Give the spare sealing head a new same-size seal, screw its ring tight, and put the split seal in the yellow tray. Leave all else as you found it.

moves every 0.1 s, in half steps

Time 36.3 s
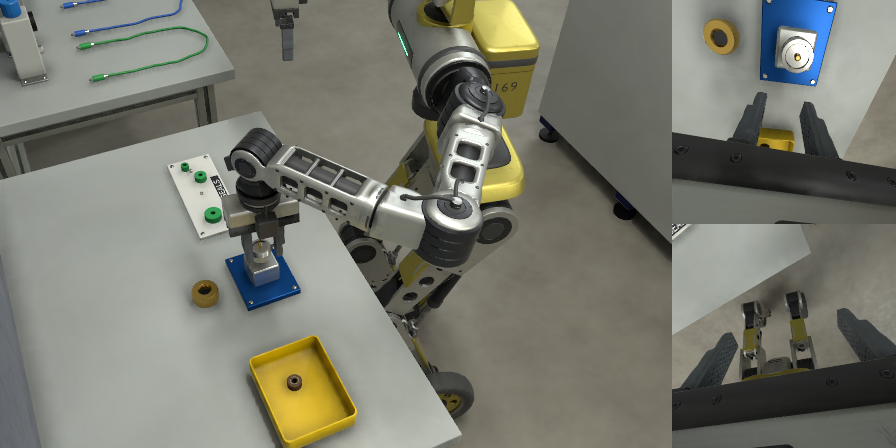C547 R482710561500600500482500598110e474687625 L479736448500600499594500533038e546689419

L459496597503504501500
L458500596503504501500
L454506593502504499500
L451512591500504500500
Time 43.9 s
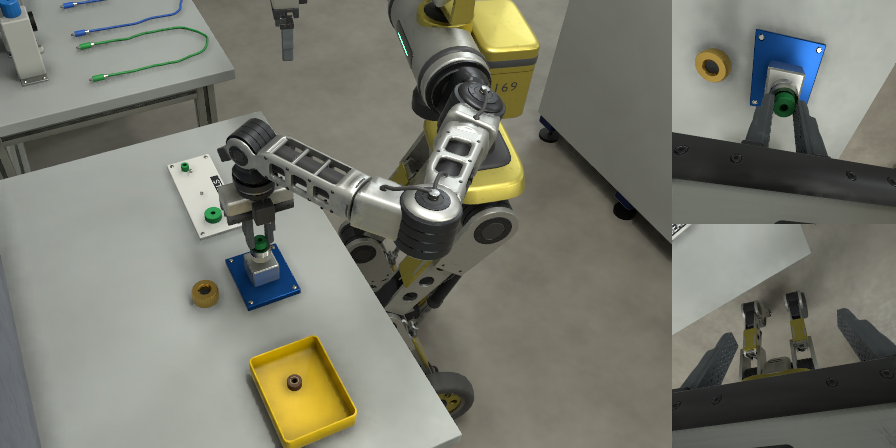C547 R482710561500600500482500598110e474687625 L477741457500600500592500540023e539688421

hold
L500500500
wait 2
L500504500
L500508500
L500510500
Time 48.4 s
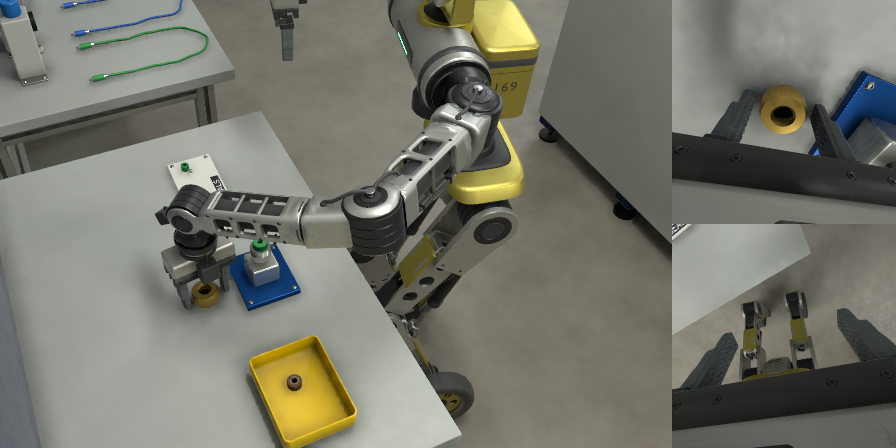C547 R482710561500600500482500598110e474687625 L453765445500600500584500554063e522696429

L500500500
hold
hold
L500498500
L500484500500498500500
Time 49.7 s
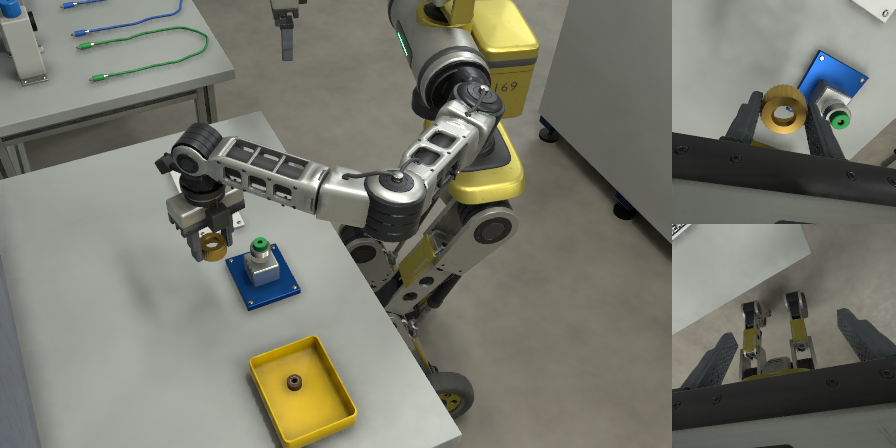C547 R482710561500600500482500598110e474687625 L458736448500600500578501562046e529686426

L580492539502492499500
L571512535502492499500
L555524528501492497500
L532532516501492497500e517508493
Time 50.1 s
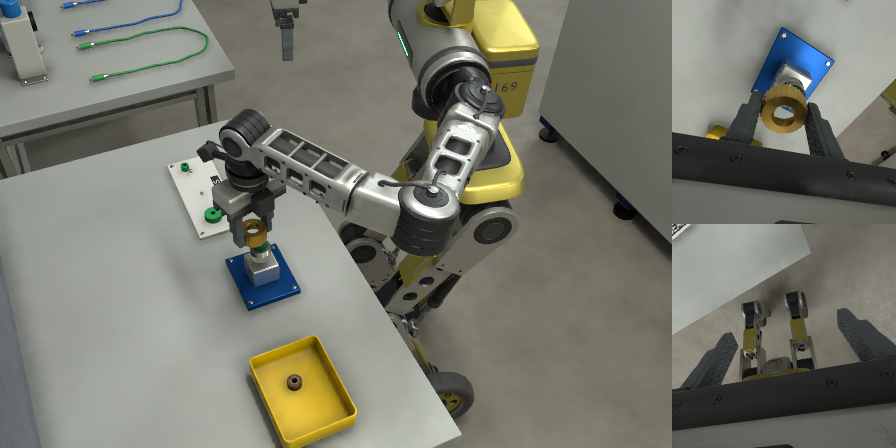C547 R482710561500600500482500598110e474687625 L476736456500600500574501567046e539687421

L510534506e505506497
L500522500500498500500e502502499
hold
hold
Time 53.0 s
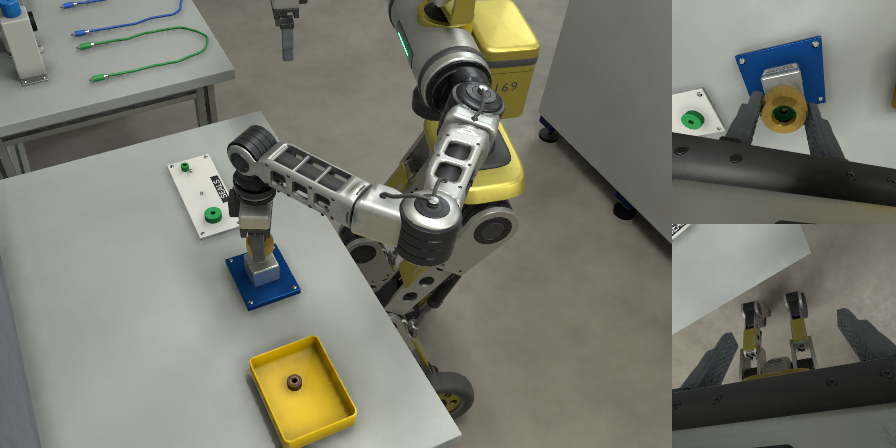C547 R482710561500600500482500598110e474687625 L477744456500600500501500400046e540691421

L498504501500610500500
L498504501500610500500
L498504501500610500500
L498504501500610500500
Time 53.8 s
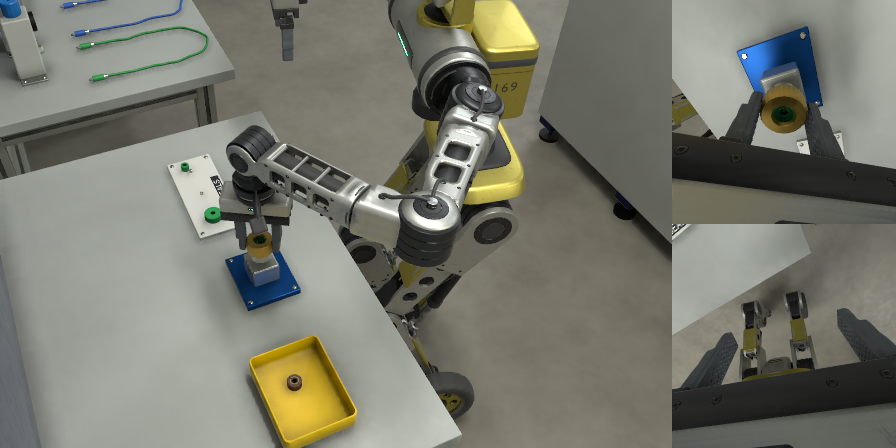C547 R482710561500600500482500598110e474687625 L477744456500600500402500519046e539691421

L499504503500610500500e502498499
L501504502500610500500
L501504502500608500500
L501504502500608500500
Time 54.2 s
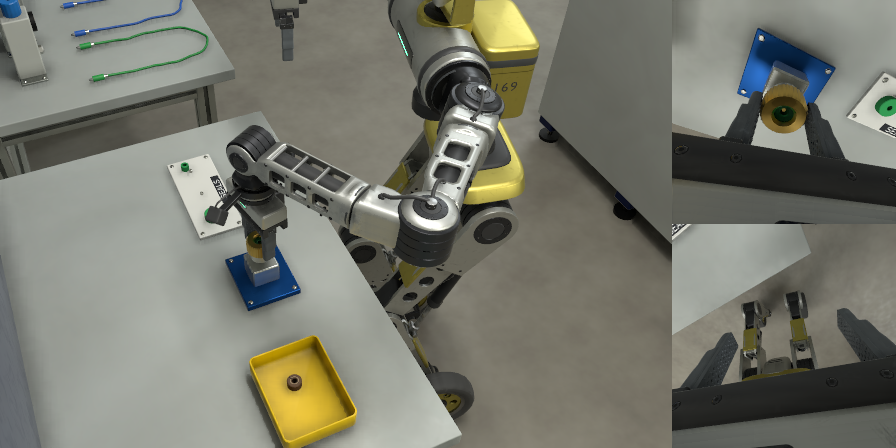C547 R482710561500600500482500598110e474687625 L477744456500600500448500585046e539691421

L501504502500610500500
L501504502500606500500e500500500
L501504502500588500500
L501502502500564500500
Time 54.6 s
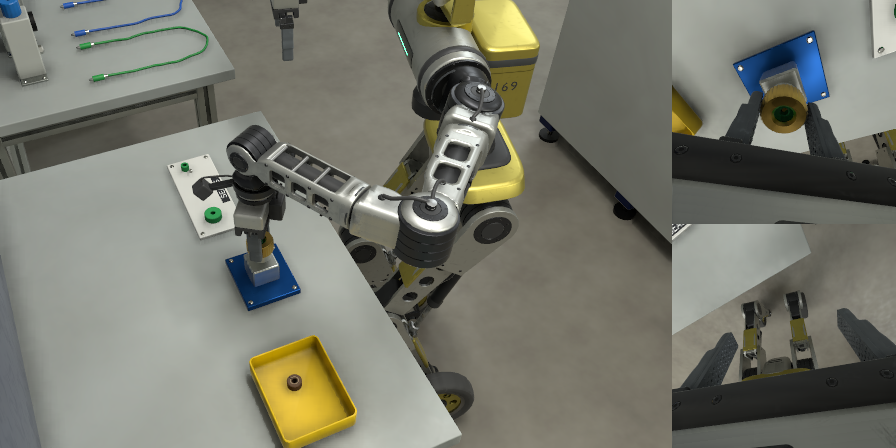C547 R482710561500600500482500598110e474687625 L477744456500600500521500598046e539692421

L501502502500536500500
hold
hold
L500500500
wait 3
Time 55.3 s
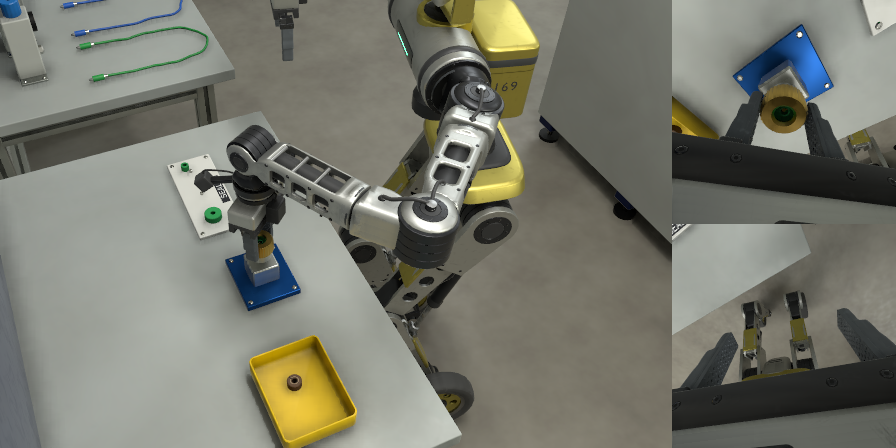C547 R482710561500600500482500598110e474687625 L477744457500600500536500593046e539692421

L500500500500476500510
L500504500500448500500
L500504500500420500500
L500502500500402500500
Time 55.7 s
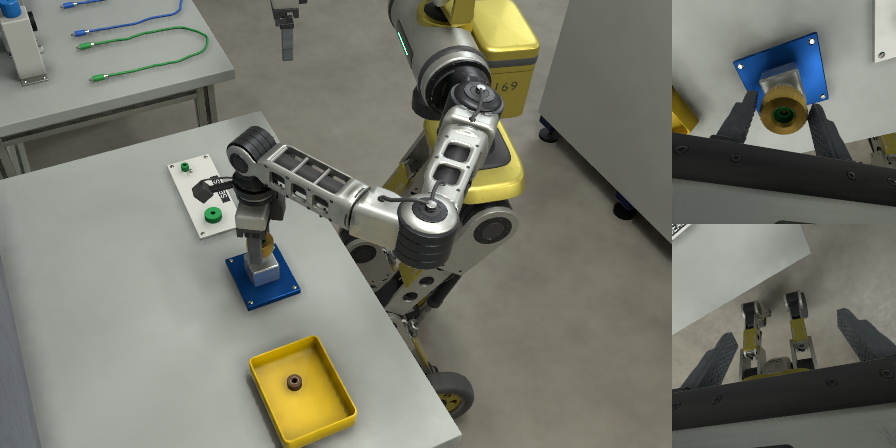C547 R482710561500600500482500598110e474687625 L477745457500600500510500600056e539692421

L500500500500394500500
L500500500501392502500e503492501
L500500500501392502500
L500498500500392500500
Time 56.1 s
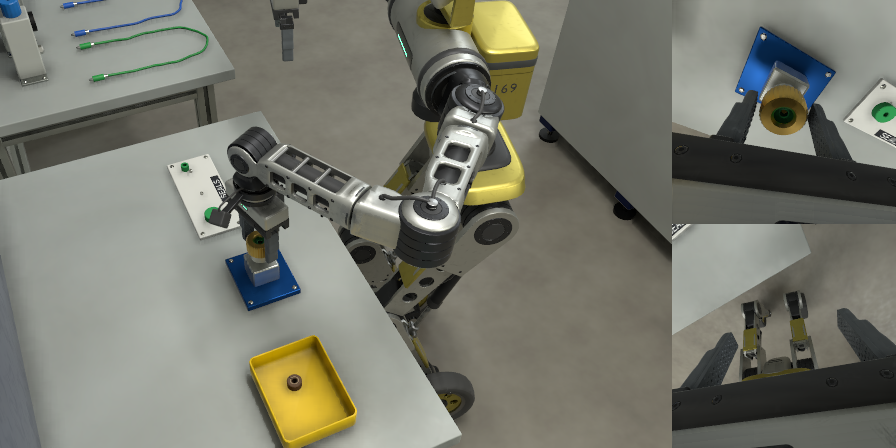C547 R482710561500600500482500598110e474688625 L477745456500600500427500568056e540692421

L501500502500392500500
L500500500500392500500
L500500500500392500500
L500500500500390500500e502492499
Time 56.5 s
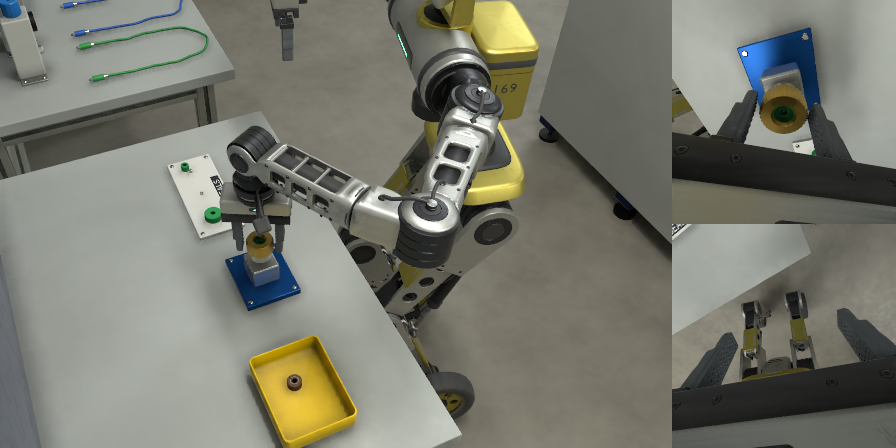C547 R482710561500600500482500598110e474688625 L477744457500600500400500492056e539692421

L500500500500390500500
L500500500501392502500
L500502500500392500500
L500500500500392500500
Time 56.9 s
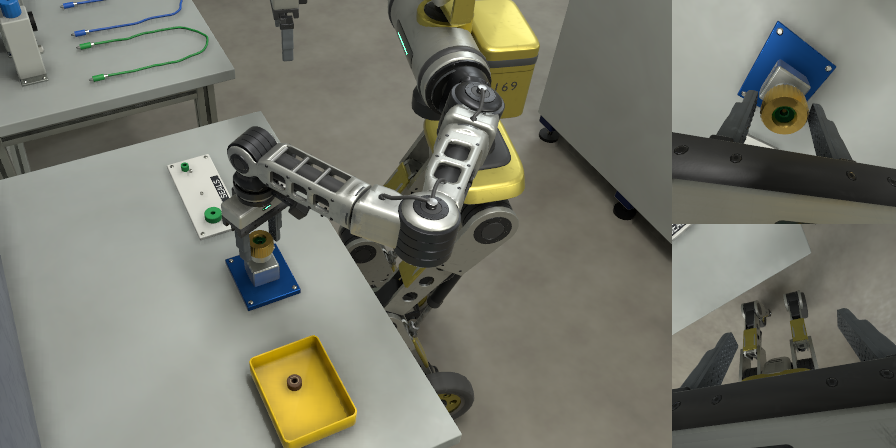C547 R482710561500600500482500598110e474687625 L477745457500600500431500428056e539691421

L500500500500392500500
L500500500500392500500e500496500
L500500500500392500500
L500500500500392500500
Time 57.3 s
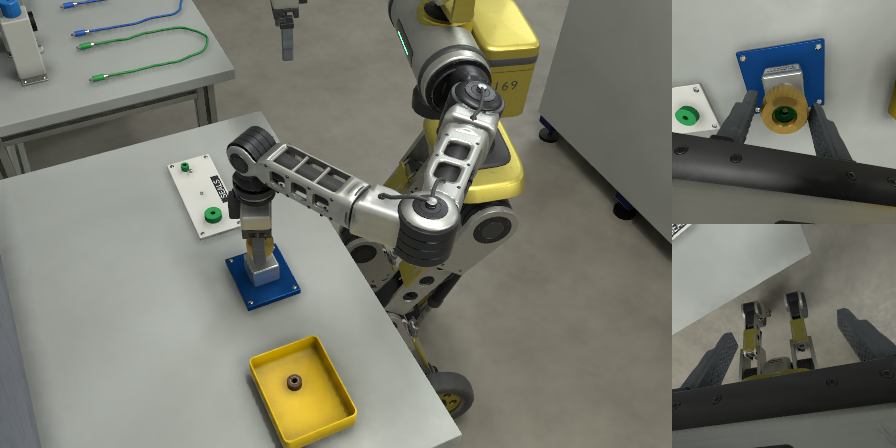C547 R482710561500600500482500598110e474687625 L477744457500600500517500402056e539691421

L500500500500392500500
L500500500500392500500e503490501
L500500500500392500500
L500498500500392500500
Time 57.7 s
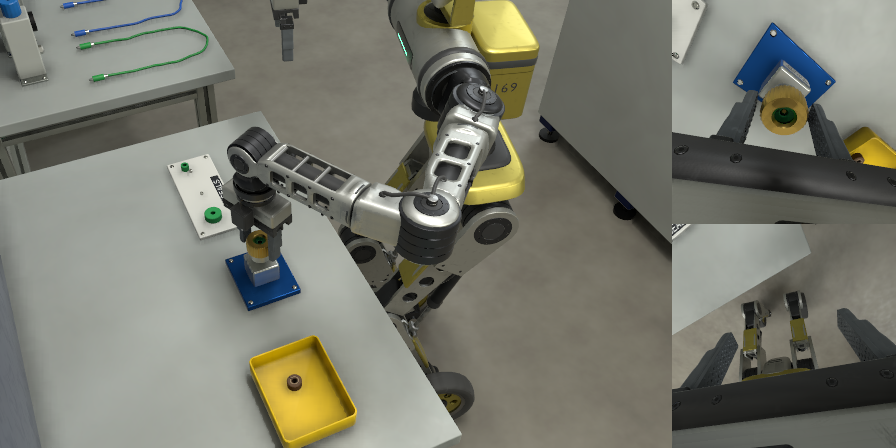C547 R482710561500600500482500598110e474688625 L477745457500600500584500446056e540690421

L500500500500392500500
L500500500500392500500
L500500500500392500500
L500500500500394500500
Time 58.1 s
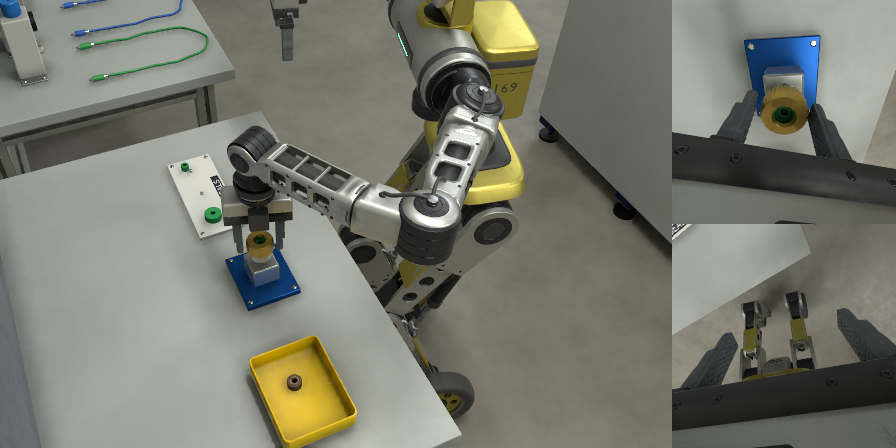C547 R482710561500600500482500598110e474687625 L477744457500600500597500526056e540690421

L500500500500412500500e500494500
L500500500500442500479
L500500500500492500500
L500502500502538499500
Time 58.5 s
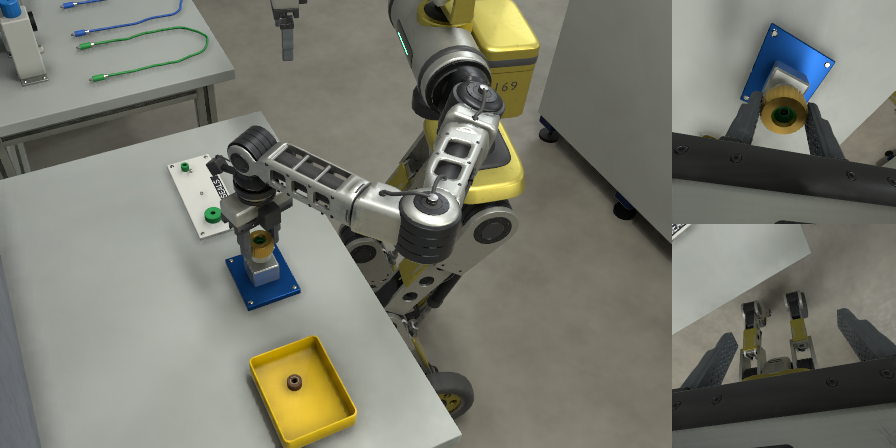C547 R482710561500600500482500598110e474687625 L477744457500600500576501565046e539690421

L500502500500576500500
L500502500500600500500
L500502500499608498500e500496500
L500502500500608500500
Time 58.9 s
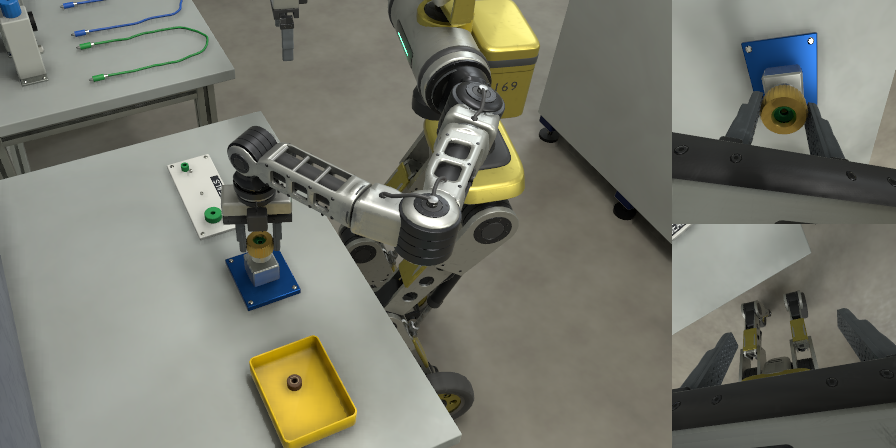C547 R482710561500600500482500598110e474687625 L477744457500600500600500499046e540690421

L500502500500608500500
L500502500500608500500
L500502500500608500500
L500502500500608500500
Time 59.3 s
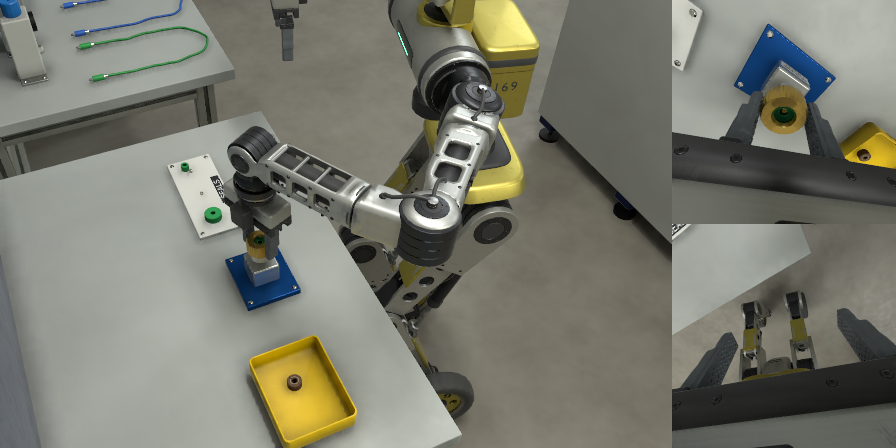C547 R482710561500600500482500598110e474687625 L477744457500600500567500426046e540691421

L500502500500608500500e498498501
L498502501500608500500
L498502501500608500500
L498502501500610500500
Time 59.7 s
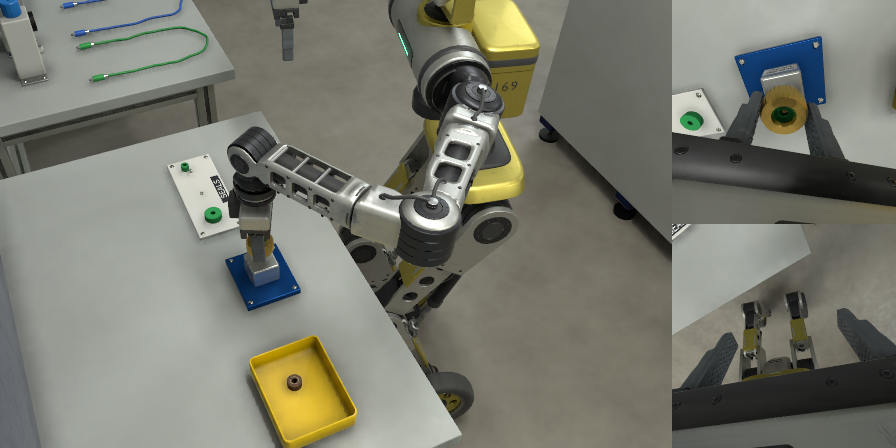C547 R482710561500600500482500598110e474687625 L477744456500600500490500400046e539691421

L498502501500610500500
L498502501500608500500e500498500
L498502501500608500500
L498502501500608500500
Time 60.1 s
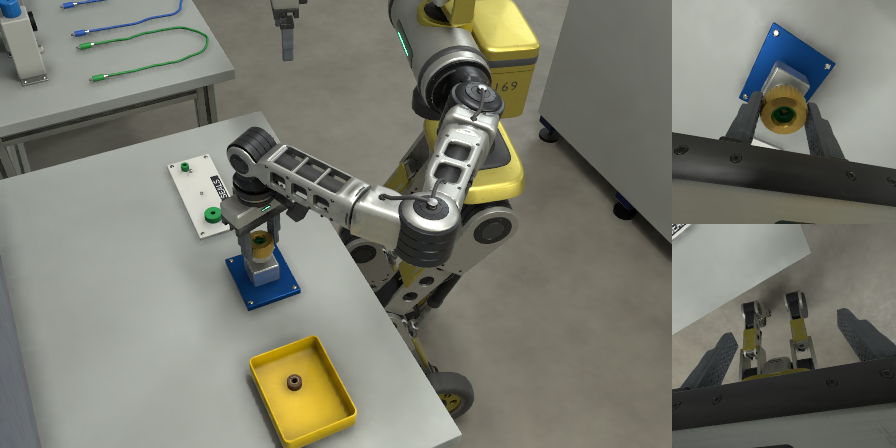C547 R482710561500600500482500598110e474687625 L477745456500600500420500440046e539691421

L499502503500608500500
L499502503500610500500e500498500
L499502503500610500500
L499502503500608500500
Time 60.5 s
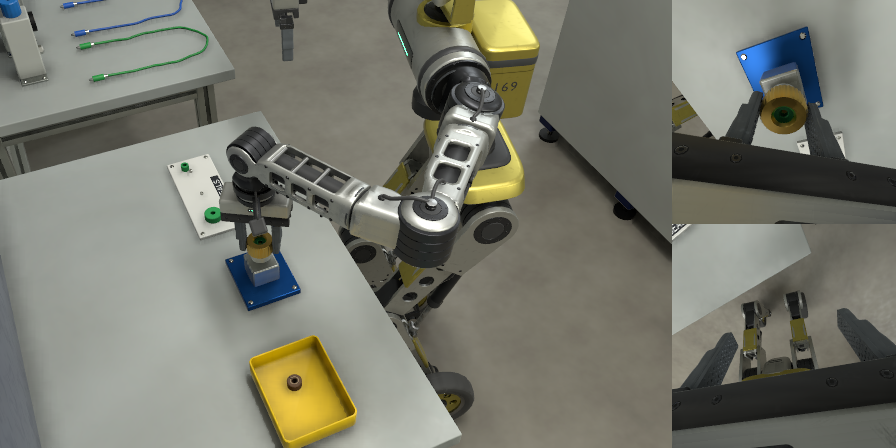C547 R482710561500600500482500598110e474687625 L477745456500600500400500509046e539692421

L499502503500608500500
L501502502500610500500
L501502502500610500500e500500500
L501502502500608500500
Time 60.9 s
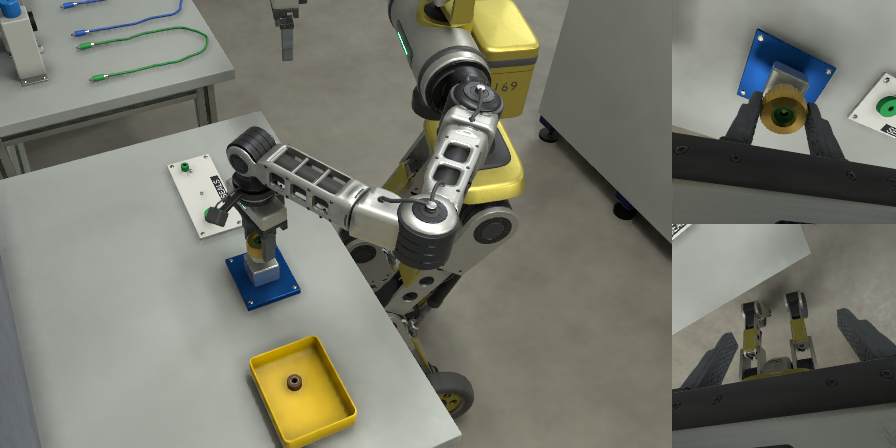C547 R482710561500600500482500598110e474687625 L477745456500600500448500586046e539692421

L501502502500608500500
L501502502500604500500
L501502502500586500500e500498500
L501502502500564500500
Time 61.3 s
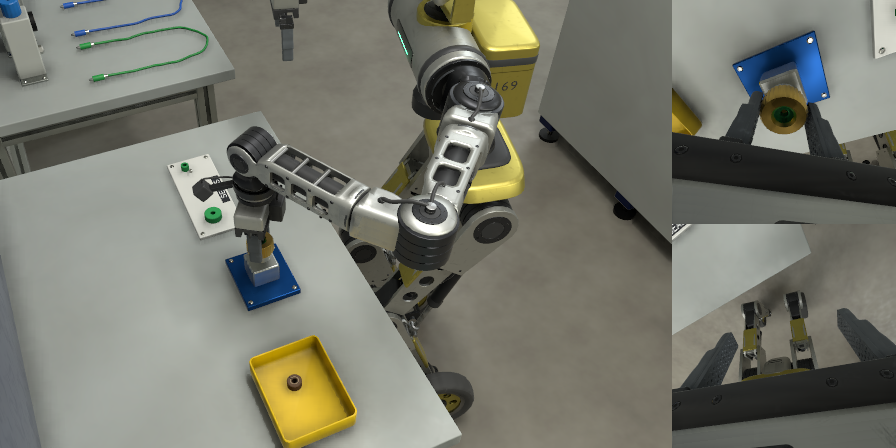C547 R482710561500600500482500598110e474687625 L477745456500600500521500598046e539693421

L501502502500536500500
hold
hold
L500502500500476500510
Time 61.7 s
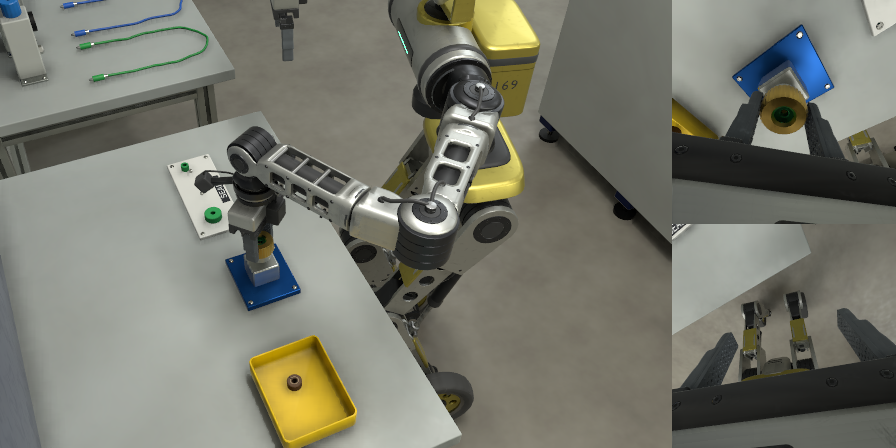C547 R482710561500600500482500598110e474687625 L477745457500600500536500593046e539693421

L500502500500446500500
L500500500500420500500
L500500500500402500500e504492500
L500500500500394500500
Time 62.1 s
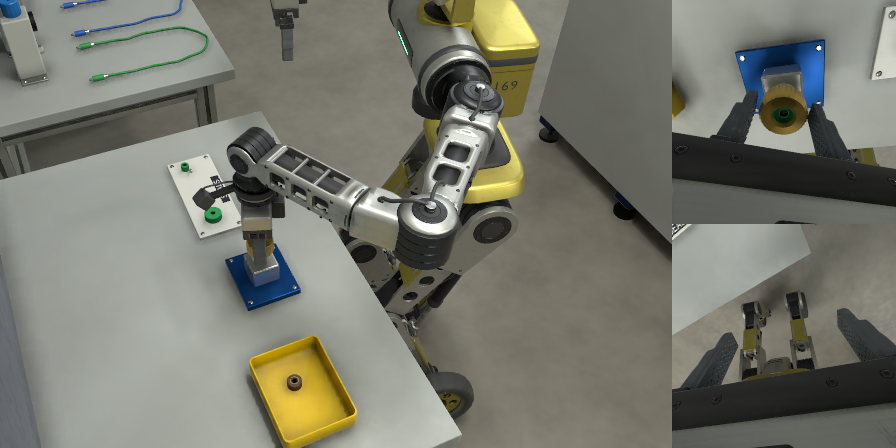C547 R482710561500600500482500598110e474687625 L477745457500600500491500600056e539692421

L500496500500392500500
L500498500500390500500
L500502500500390500500
L500500500501392502500
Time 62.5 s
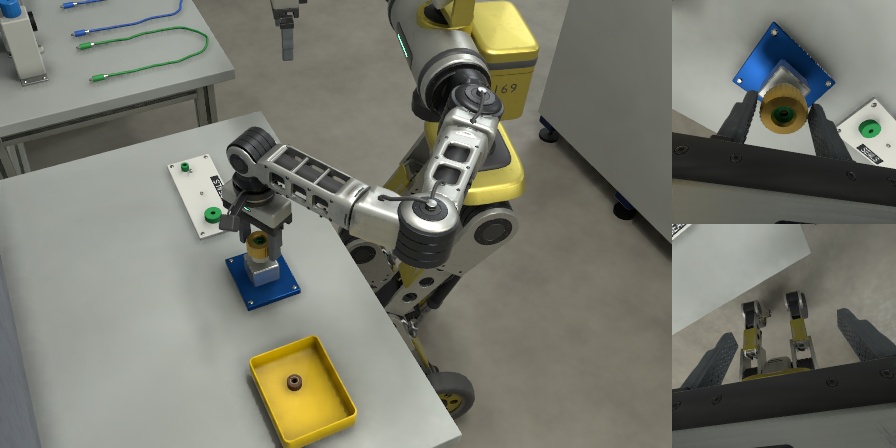C547 R482710561500600500482500598110e474688625 L477745457500600500414500551056e539692421

L500500500501392502500e500496500
L500500500500392500500
L500502500500392500500
L500502500500392500500
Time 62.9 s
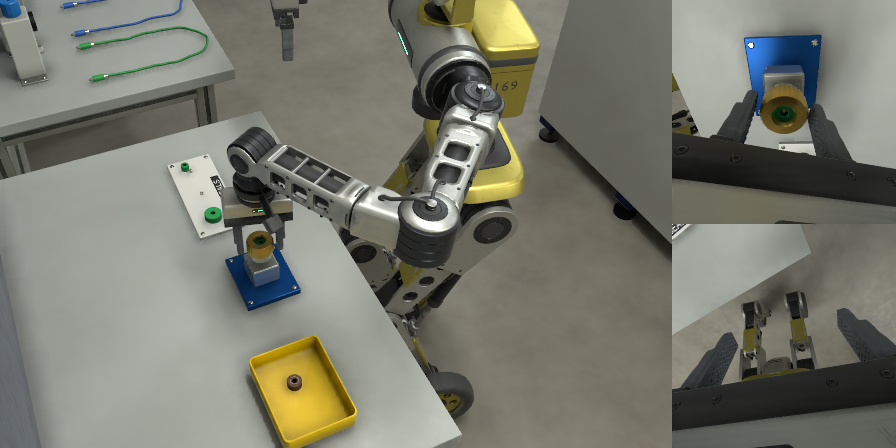C547 R482710561500600500482500598110e474687625 L477745457500600500404500471056e539692421

L500498500500392500500e498496501
L500498500500392500500
L500500500500392500500
L500502500500392500500
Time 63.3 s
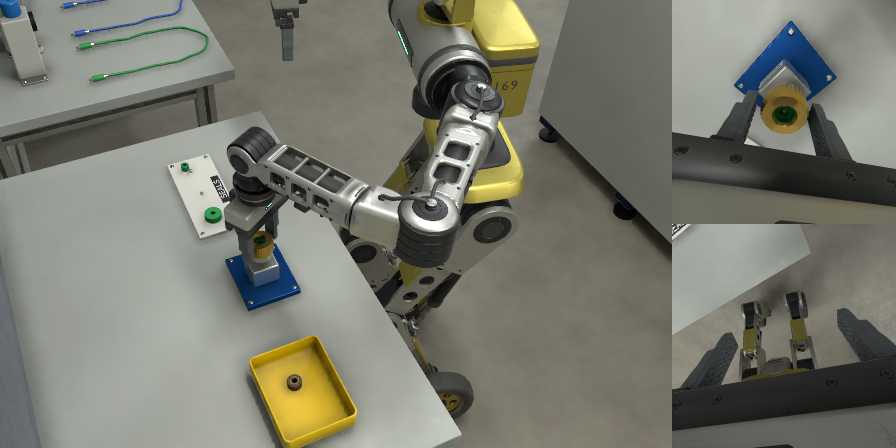C547 R482710561500600500482500598110e474687625 L477745457500600500447500415056e539692421

L500500500500392500500e503492501
L500500500500392500500
L500498500500392500500
L500500500500392500500
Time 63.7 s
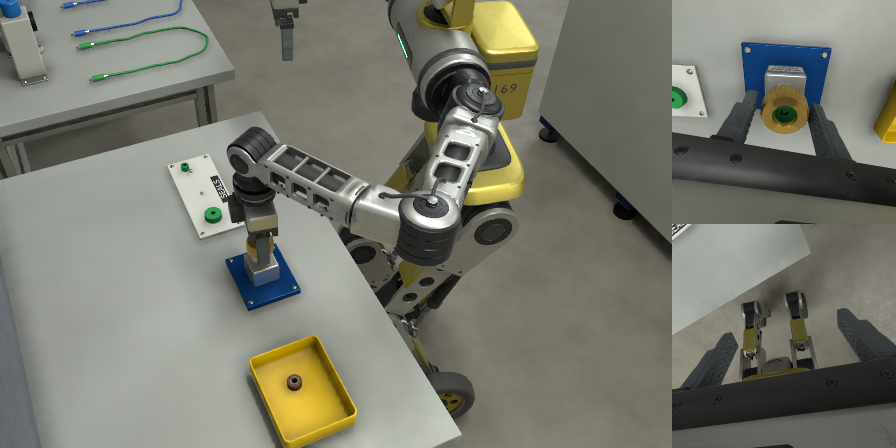C547 R482710561500600500482500598110e474688625 L477745457500600500537500407056e539691421

L500502500500392500500
L500500500500392500500
L500500500500392500500e500492500
L500500500500392500500
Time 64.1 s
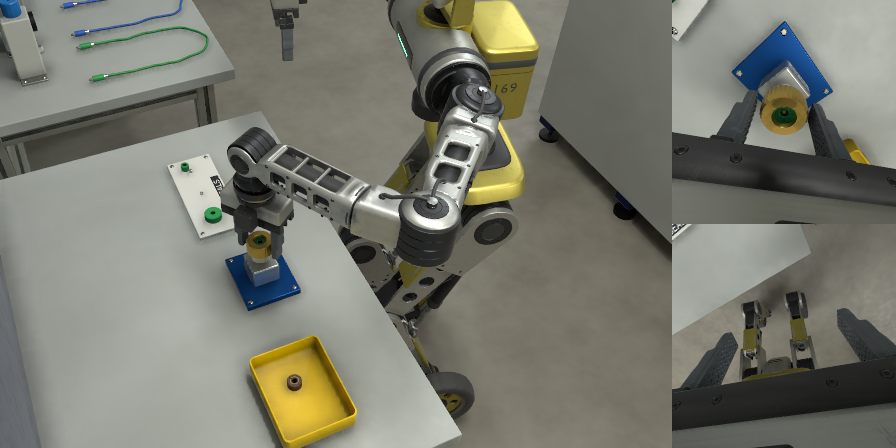C547 R482710561500600500482500598110e474687625 L477745457500600500594500465056e540691421

L500500500500392500500
L500500500500392500500
L500500500500394500500
L500500500500412500500
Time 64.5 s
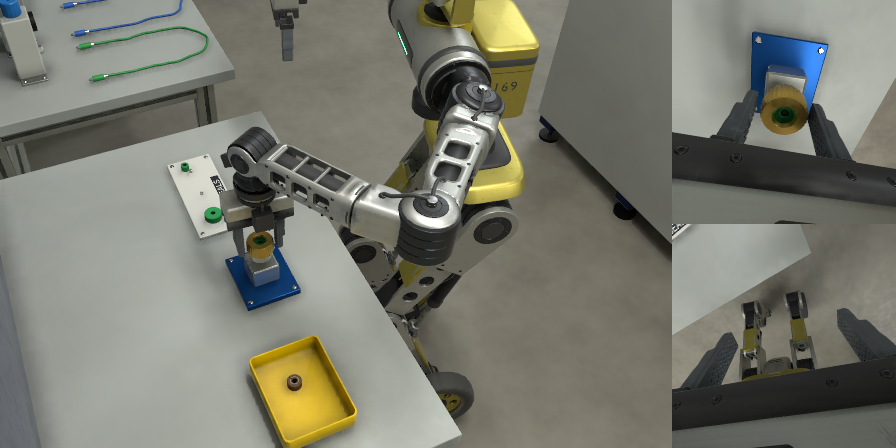C547 R482710561500600500482500598110e474687625 L477745457500600500589500545056e539691421

L500500500500440500479e498496501
L500500500500490500500
L500500500500540500500
L500500500500578500500
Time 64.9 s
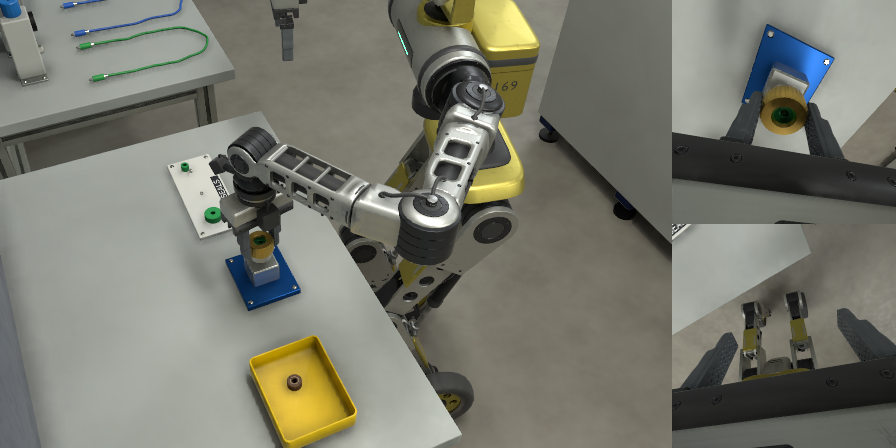C547 R482710561500600500482500598110e474687625 L477745457500600500584500554046e539690421

L500500500500600500500
L500500500500606500500e498498501
L500500500500608500500
L500500500500608500500
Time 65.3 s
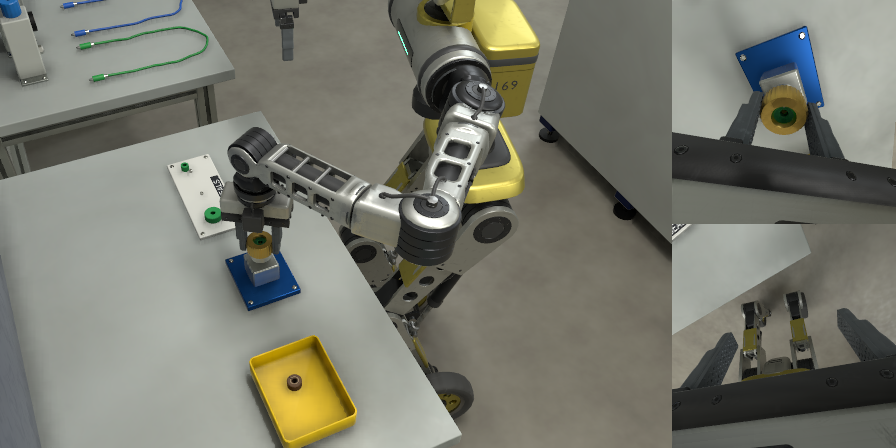C547 R482710561500600500482500598110e474687625 L477745457500600500598500478046e540691421

L500500500500608500500
L500500500500608500500e497500502
L500500500500608500500
L500500500500608500500
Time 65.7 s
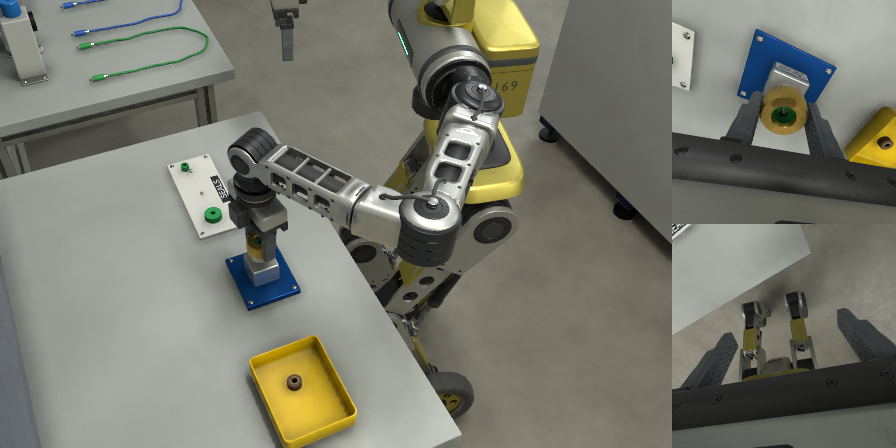C547 R482710561500600500482500598110e474687625 L477745457500600500550500413046e540691421

L500500500500610500500
L498500501500610500500e498496501
L498500501498608501500
L498500501498608501500
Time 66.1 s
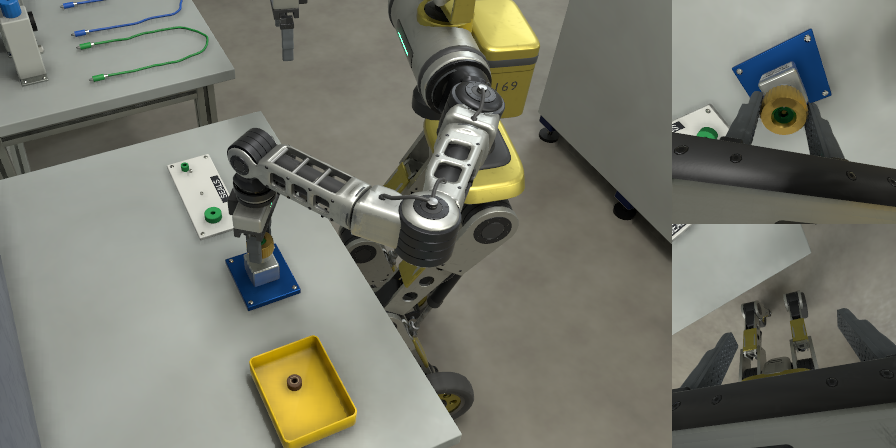C547 R482710561500600500482500598110e474687625 L477745456500600500479500402046e540691421

L498500501498608501500
L498500501498608501500
L498500501500608500500e500498500
L499500503500610500500
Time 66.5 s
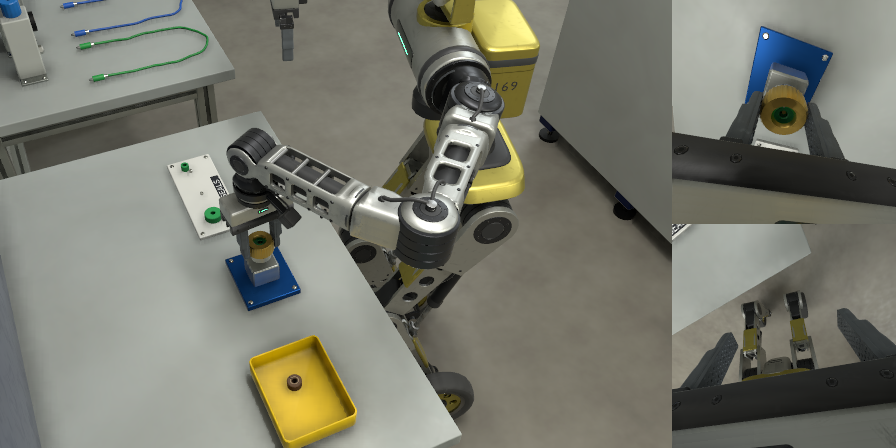C547 R482710561500600500482500598110e474687625 L477745456500600500409500458046e539692421

L499500503500610500500
L499500503500608500500
L499500503501608502500e500500500
L501500502501608502500
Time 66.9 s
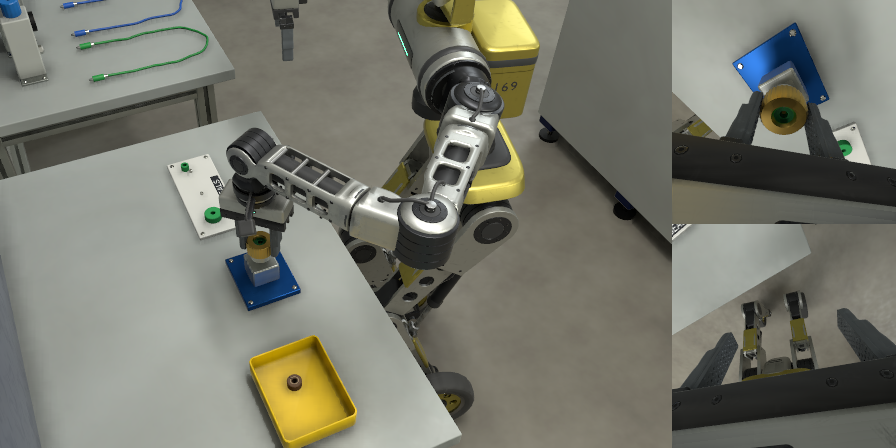C547 R482710561500600500482500598110e474687625 L477745456500600500408500539046e539692421

L501500502501608502500
L501500502500608500500
L501500502500610500500e498500501
L501500502500610500500
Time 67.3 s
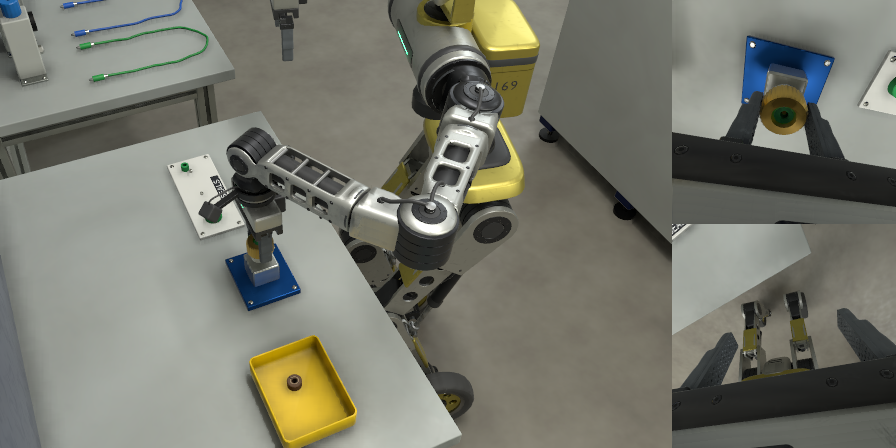C547 R482710561500600500482500598110e474687625 L477745456500600500467500594046e539693421

L501500502500604500500
L501500502500586500500
L501500502500564500500
L501500502500536500500e500496500
